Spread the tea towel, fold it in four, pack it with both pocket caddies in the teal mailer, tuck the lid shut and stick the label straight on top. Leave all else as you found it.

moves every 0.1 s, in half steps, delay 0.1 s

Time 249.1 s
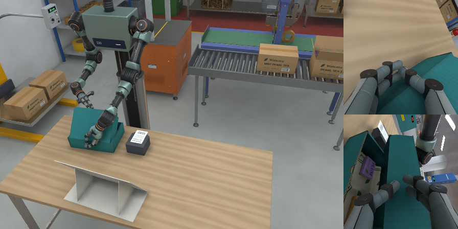C538 R360781621558516420495403476006t500490646i512511647m488517647e347747740 L360811569438577484434459563000t500504645i512495647m488495647e427734644

R501506498470500507500t500503500i500495500m500494500
R501504498482502504500
R501500498m500493499
Rm500492499
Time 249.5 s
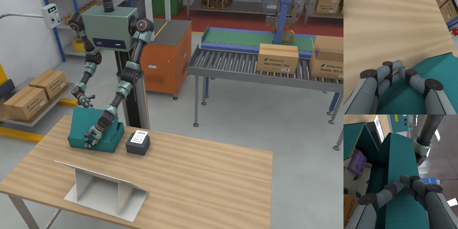C538 R360782621558503418499400495000t500495645i512506647m488514648e346748738 L360811568438577485434459563000t500504645i512495647m488495647e427734644

hold
Rm500492499
R501500498t500502499i500497499m500495498
Rt500505498i500495498m500493497
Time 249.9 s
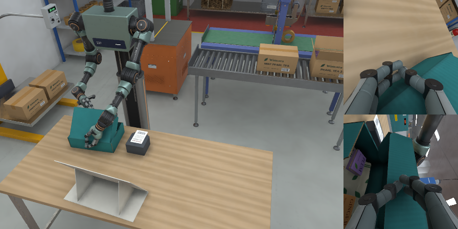C538 R360782621558503418499400496000t500495646i512505647m488512648e346748738 L360811569438577484434459563000t500504645i512495647m488495647e427734644

R501498498499500502500t500498500i500502500m500499498
R501494498495500503500t500480501i500519501m500514499
R501492498495500503500t500466501i500528501m500526500
R500492500497500501500t500468501i500531500m500526500
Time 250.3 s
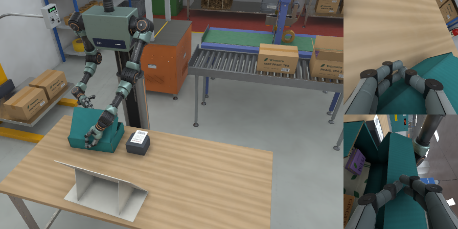C538 R360781620558501418500400499009t500489645i512513647m488517647e346748738 L360811569437577485434459563000t500504645i512495647m488495647e427734644

R502492501502500501500t500468499i500522499m500518499
R503490499509500499500t500476498m500509499
R501490498513500498500
R501490498514500496500t500498500 Lt500499500
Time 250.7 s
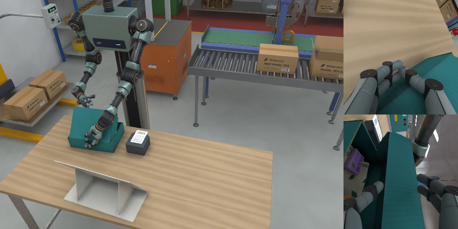C538 R360780620558503419500400496066t500456645i512538647m488539647e346748739 L360811569437577485434459563000t500504645i512496647m488496647e427734644

R501490498514500496500t500506501
R499488497514500496500t500508501
R499488497513500498500
R499490497513500498500
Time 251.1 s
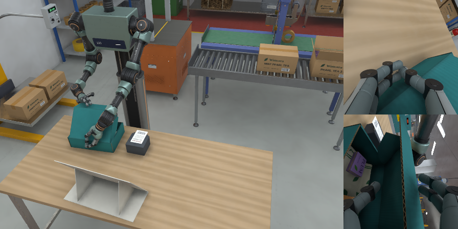C538 R360778619558510419497401486068t500455645i512540647m488540647e347747739 L360811569437577485434459563000t500505645i512496647m488496647e427734644

R501490496514500496500 Li500502499
R499490496516500495500 Lm500502499
R499490496518500496500
R497490495518500498500
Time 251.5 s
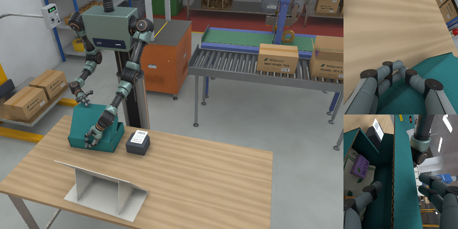C538 R360777618558517421495403475065t500458645i512540647m488540647e347747739 L360811569437577485434459563000t500505645i512496647m488496647e427734644

R498492493518500498500
R498492493518500496500
R499492489528500493500
R497494484541500491500
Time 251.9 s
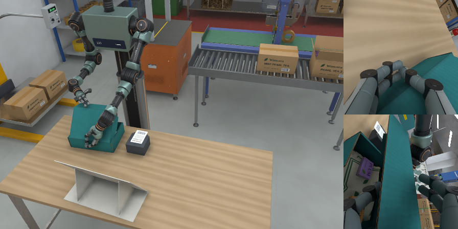C538 R359775616559528424491409460065t500458645i512540647m488540647e346748736 L360811569437577485434459563000t500505645i512496647m488496647e427734644

R496496480550500489500
R494498479553500488500
R496502480553500488500
R496506482553500488500
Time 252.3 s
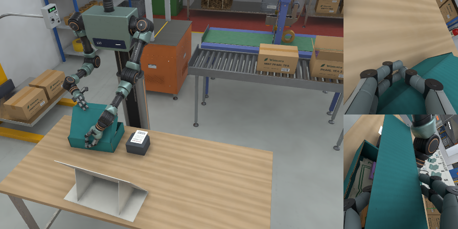C538 R358775613562546436486426434066t500458645i512541647m488540647e344750727 L360811569437577485434459563000t500504645i512496647m488496647e427734644

R498510482553500488500i500499500m500499500 Lt500501500
R500512481552498490500t500505500i500496500m500493500 Lt500501500
R501516484554496489500t500511499i500491499m500486499
R500516487553498488500t500518498i500487499m500479498 Li500503499m500503499
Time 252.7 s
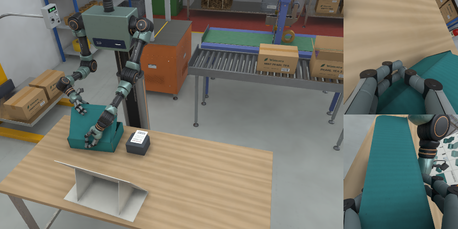C538 R357777610566561455480457412071t500457645i512543647m488546647e341751712 L360811568438576484434459563000t500504645i512495647m488495647e427734643

R501514492539498492500t500523497i500482498m500476498
R502520494t500523497i500480498m500473498
Ri500480498
Rt500519498i500481498m500472499
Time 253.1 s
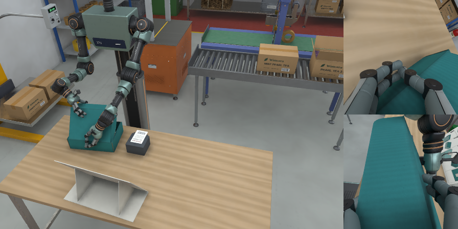C538 R357776609570564468479476405070t500461643i512544646m488552645e338749703 L360810568438576484434460563000t500503644i512495647m488495647e427734643

Rt500516499i500482498m500474499
Rt500514500i500483499
Rt500513500i500484499m500476500
Rt500513500
Rt500513500i500485499
Rt500514500i500484499
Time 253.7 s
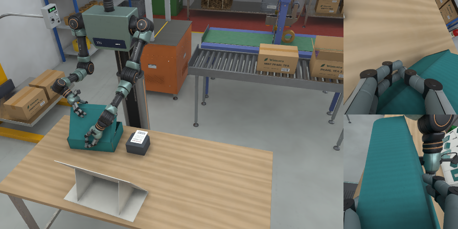C538 R357777609570564467479475406071t500460644i512545646m488552645e338750704 L360810568438576484434459563000t500503644i512495647m488495647e427734643

hold
Rt500516499i500483499m500475499
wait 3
R505512497502500501500t500512499i500488499m500482500
R506504500484500503500t500503500i500496500m500495501
R508494503473498506500t500497500i500501500m500501500
R508482507466498506500t500495500i500502500m500503500
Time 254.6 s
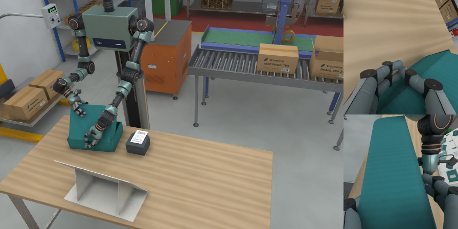C538 R357777609568562461479466408067t500464643i512544646m488551646e339750707 L360810568437576484434459563000t500504645i512495647m488495647e427734643

R509474511462498506500
R508476513459498507500i500501500m500501500
R508478515459498509500m500497500 Lt500499500
R507480517458496511500m500495500
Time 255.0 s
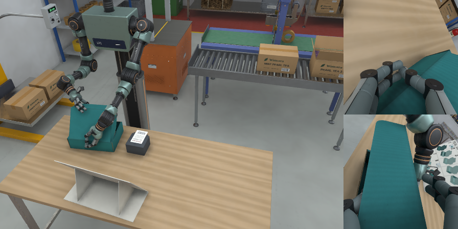C538 R358772610566553446483441421073t500459643i512546646m488553646e342751718 L360810568437576485434459563000t500505645i512496647m488496647e427735644

R508482520456494511500t500495501m500494500
R508486522456496511500t500495502m500495500
R507492523457498509500m500497501
R509496524458498507500i500499500
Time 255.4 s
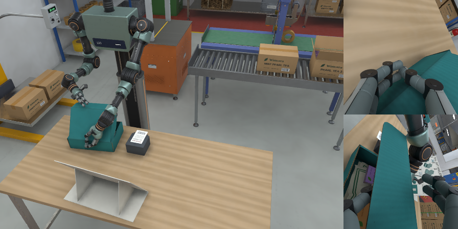C538 R360768614564539433491418444074t500456644i512546646m488547646e345750729 L360810568437576485434459563000t500504645i512496647m488496647e427734644

R509502524456498506500m500499501
R509504524456500506500m500499500
R509506524459500507500
R508504520466500507500
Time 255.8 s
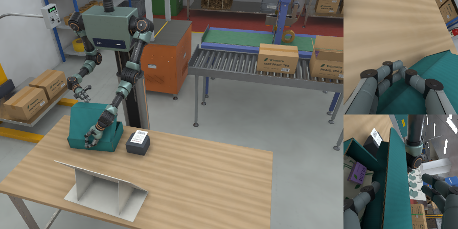C538 R361768618563519425496404473075t500454645i512545646m488546647e347748738 L360810569437576485434459563000t500504645i512496647m488496647e427734644

R504502512480500504500
hold
hold
hold
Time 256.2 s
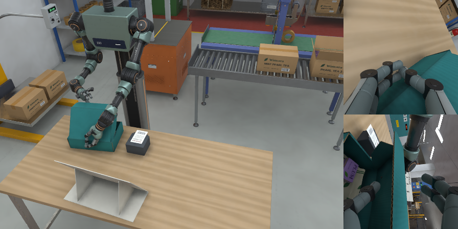C538 R362769621562508422499401489074t500454645i512545646m488545647e347747741 L360811569437576485434459563000t500504645i512496647m488496647e427734644

hold
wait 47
R501496503503500499500t500501500i500499500m500499500
R504486506520500496500t500503500i500498500m500498500
R508476509542498493500t500513500i500491500m500491500
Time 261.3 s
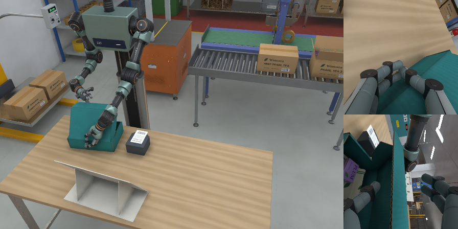C538 R363768621562510423498401486074t500454645i512545646m488545647e348747741 L360811569437576485434459563000t500504645i512496647m488496647e427734644

R506470506554498491500t500502500i500498500m500498500
R502468501559500488500t500512499i500490499m500490499
R499472491561502489500t500497500i500501500m500501500
R499476485560502491500m500501500
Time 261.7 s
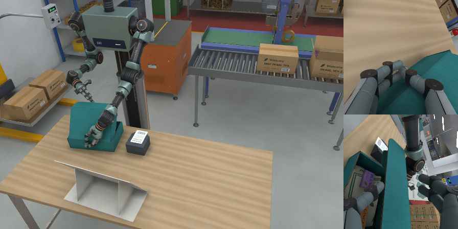C538 R364763622565535432492414449058t500463645i512538646m488538646e349747739 L360811569437576485434459563000t500505645i512496647m488496647e427734644

R497480478560500491500t500494501
R496486473561500489500t500496500
R494494466561500489500t500498500
R494502460560500491500t500501500
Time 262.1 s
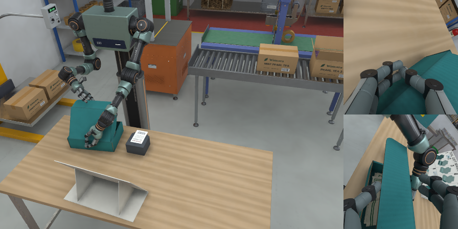C538 R363760616568558456486451414070t500453645i512541646m488540646e346750714 L360811569437576485434459563000t500505645i512496647m488496647e427734644

R493512453558500490500t500504500
R493518451554500491500t500509500
R496522461545500492500t500513500
R499524472529502495500t500516501 Lt500501500i500502499m500502499
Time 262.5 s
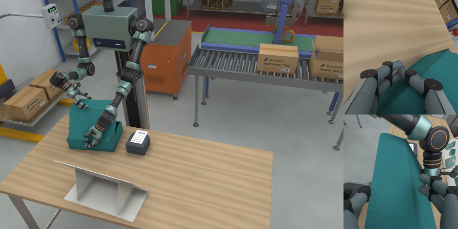C538 R361764609572567482485490402078t500445644i512541646m488540646e340747693 L359810568438576484434459563000t500503645i512495647m488495647e427734643

R504528482516502497500t500520501 Li500502499
R508530488t500514502i500498500m500497500
R508536494494502500500t500522500i500490499m500487499
R509540499485502501500t500534497i500481497m500475497
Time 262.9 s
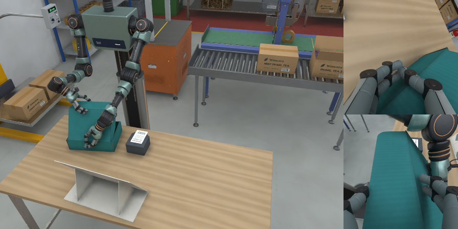C538 R360768609573567487485496401083t500443644i512540646m488546646e339746690 L359810567438576483434459563000t500503644i512495647m488495647e427734643

R510544501484502503500t500543494i500476495m500467495 Lt500501500
R508550503489504502500m500468496 Li500503499
R507556498497504501500i500479496m500469497
R505560491506502502500t500539495m500471497
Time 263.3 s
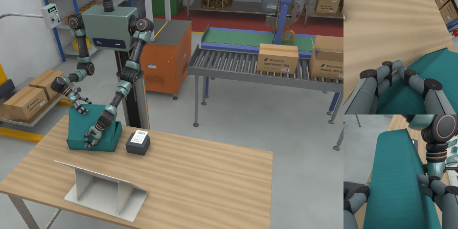C538 R361772609572564474485477404078t500445644i512536645m488544644e341749699 L359810568438576483434460563000t500502644i512495647m488495647e427733642

R504556487t500538496i500481497m500472498 Li500503499
Rt500537497i500482498m500474498 L503518516504502499500
Rt500536497i500483498
hold
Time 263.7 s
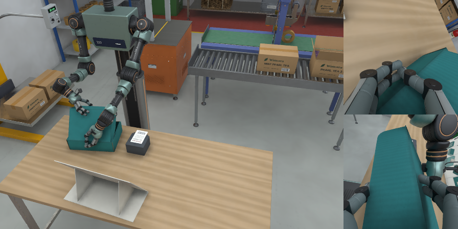C538 R361774609572564472486474405080t500444644i512537644m488545644e341749700 L360809568438576483433459563000t500502644i512495647m488495647e427733642

R505540491
hold
hold
hold
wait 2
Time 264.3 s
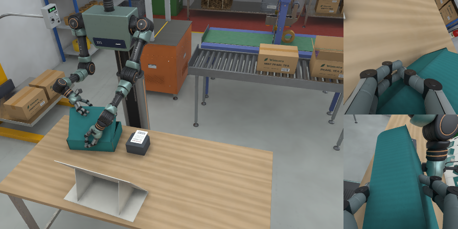C538 R361775609572564472486473405080t500444644i512538644m488546644e341749700 L360809568438576483433459563000t500502644i512495647m488495647e427733642

hold
hold
hold
Rt500537497i500481499
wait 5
R505532491t500521500i500489499m500484500
R505528491t500502500i500499500m500498500
R503520491524502498500t500499500i500501500m500501500
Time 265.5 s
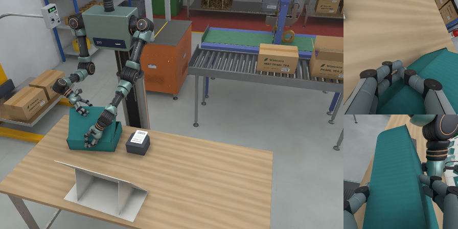C538 R361775609571564472485474404082t500444644i512539645m488547644e341749700 L360809568438576484434459563000t500502644i512495647m488495647e427733642

R502504494522500497500t500499500i500501500m500501500
R501484498518498498500t500500501i500502501m500501501 Lm500503499
R501474503513498498500t500498501i500509501m500504501 Lt500499500i500503499m500503499
R499470504511498498500t500494502i500519501m500509502
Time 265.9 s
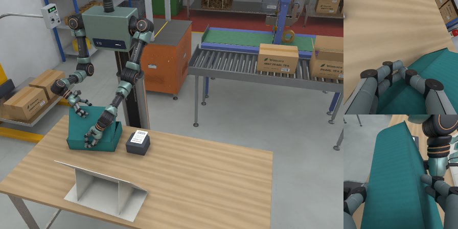C538 R360774607572566479486485402092t500438643i512543645m488552644e340748696 L360810568437576485434458562000t500504644i512496647m488496647e427734643

R497466503509498499500t500496502i500516501m500507502
R496466501507498498500t500499502i500509500m500504501 Lt500499500i500502499
R498470499507498498500t500503501i500501500 Lm500502499
R496472499506498500500t500504501m500499500
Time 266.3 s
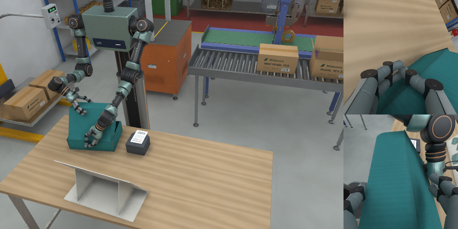C538 R360767608573567484487491401110t500432645i512559646m488559646e339747692 L360810568437576485434458562000t500504645i512496647m488496647e427734644

R497476501504498499500t500505501
R497482501503498499500
R497488501503498499500t500505501
hold
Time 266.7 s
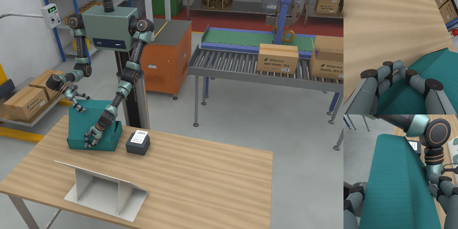C538 R359762608573567487488494401107t500435645i512558646m488559646e338746689 L360810568437576485434458562000t500504645i512496647m488496647e427734644

hold
Rt500504501
R498500499
Rt500505501
hold
hold
hold
hold
hold
Rt500505501
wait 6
Rt500506501
hold
R499498504t500504500i500492500m500492500
R500494513t500502500i500487500m500487500
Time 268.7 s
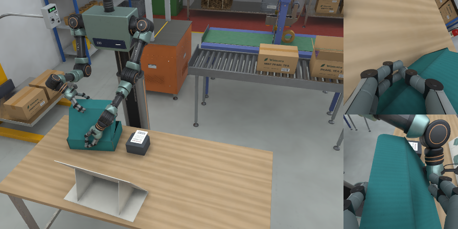C538 R359762608573567488488495401105t500436646i512558646m488558646e337746689 L360810568437576485434458563000t500504645i512496647m488496647e427734644

R502490520i500487500m500487500
R502488524500498500500t500501500i500495500m500494500
R503486522t500510501i500496501m500496501
R502484513t500503500i500498500m500498500
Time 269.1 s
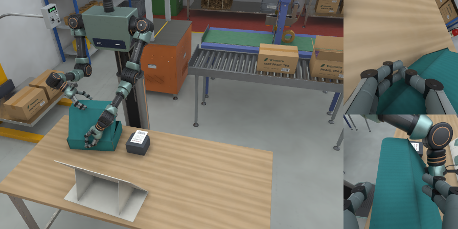C538 R359760612573567488489495401090t500439646i512546646m488546646e338747692 L360810568437576485434458562000t500504645i512496647m488496647e427734644

R501482503t500510500i500495500m500495500
R501480498t500513499
R501484496t500512500i500499500m500499500
R500492494t500514499i500489499m500489499
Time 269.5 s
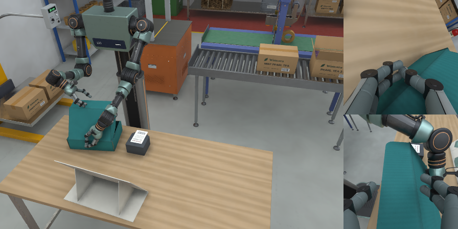C538 R360757612573567488489495401073t500452646i512542646m488542646e338746690 L360810568437576485434458562000t500504645i512496647m488496647e427734644

R498500487t500498500i500499500m500499500
R498504480t500502500
R498508474
R497508472
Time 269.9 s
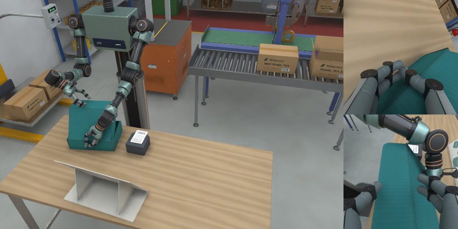C538 R359757609573567488489495401066t500456646i512539646m488539646e337745688 L360810568437576485434458562000t500504645i512496647m488496647e427734644

R498506474
R498504480
R499502489
hold
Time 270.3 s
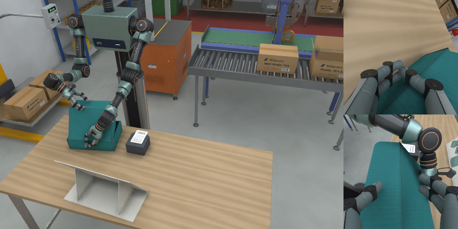C538 R359758604574567489489495401065t500458646i512540646m488540646e337743683 L360810568437576485434458562000t500504645i512496647m488496647e427734644

hold
hold
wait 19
R501502503
R501506503
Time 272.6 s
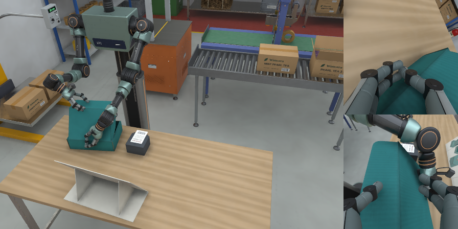C538 R359759603573567488489495401065t500458646i512540646m488540646e337743683 L360810568437576485434458562000t500504645i512496647m488496647e427734644

R501510503
R499510502
R499510504
R501510504
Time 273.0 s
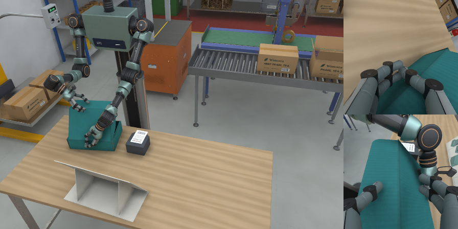C538 R359761603573567488489495401065t500458646i512540646m488540646e337743684 L360810568437576485434458562000t500504645i512496647m488496647e427734644

R502510507
R502510507
R501510504
R501510504
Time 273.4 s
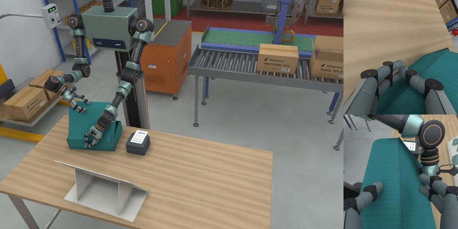C538 R359763604573567488489495401065t500459646i512540646m488540646e337744685 L360810568437576485434458562000t500504645i512496647m488496647e427734644

R500510506
R500510506t500499500
R501510504
R501510504
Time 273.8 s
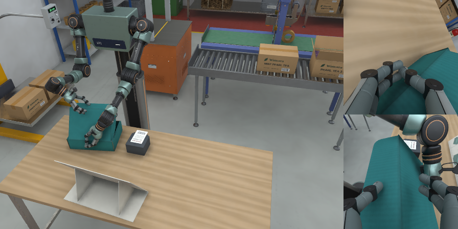C538 R359765605573567488489495401065t500459646i512540646m488540646e337744686 L360810568437576485434458562000t500504645i512496647m488496647e427734644

R500510506
R500510506
R501510504
R501510504
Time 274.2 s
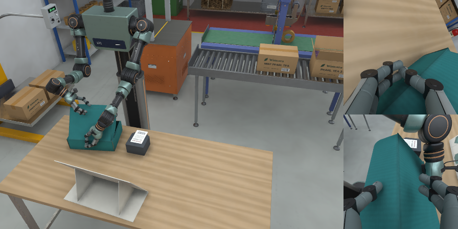C538 R359768605573567488489495401066t500458646i512540646m488540646e337745687 L360810568437576485434458562000t500504645i512496647m488496647e427734644

R501510504t500501500
R501510504
R501510504
R501510504
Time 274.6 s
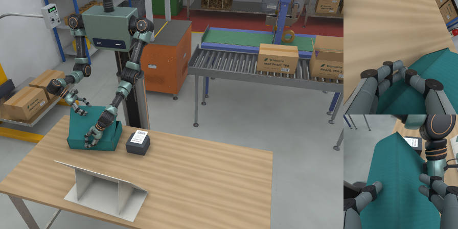C538 R359770606573567489489495401066t500457646i512540646m488540646e337745688 L360810568437576485434458562000t500504645i512496647m488496647e427734644

R501510504t500502500
R501512504
R501512504
R501510504497500501500
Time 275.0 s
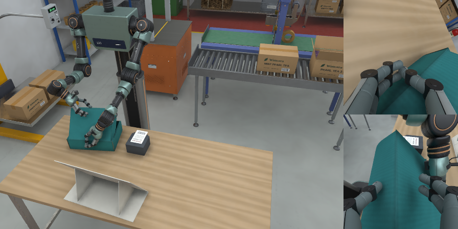C538 R359772607573567489489495401066t500457646i512540646m488540646e337746689 L360810568437576485434458562000t500504645i512496647m488496647e427734644

R501512503
R501512503496500501500t500503500
R501512503
R501510503
